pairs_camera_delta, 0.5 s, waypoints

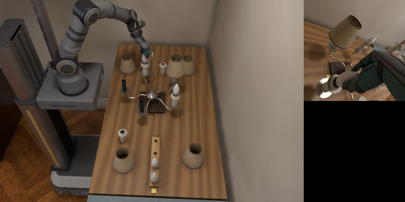R -37 -248 1447, 0 65 76, 62 60 -51, 15, tips 13 19 105, 13 55 106, 6 38 58. Base. Camera 1165, 1 -65 -76

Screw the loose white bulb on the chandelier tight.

position x=+1 y=+0 z=+0 rotation rx=+0.0 ry=+0.0 rz=+0.1 grip=-1 thumb thumb_x=-15 thumb_y=+2 thumb_z=-1 index index_x=+15 index_y=-1 index_z=-1 middle middle_x=+0 middle_y=+0 middle_z=-1 | base forward=+1 left=+1 turn_left=+0.0
